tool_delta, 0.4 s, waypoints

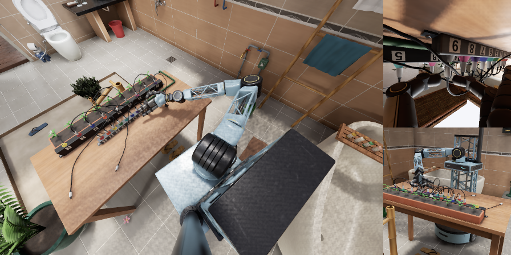R -354 746 667, -97 23 12, -13 0 -99, 22, tips 0 -24 157, 30 125 157, 0 21 160, -30 124 157. Base. Camera 831, 0 87 49, 100 0 0

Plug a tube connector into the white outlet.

R500501505500500499490t500505500i500500500m500494500r500500501 B500500500
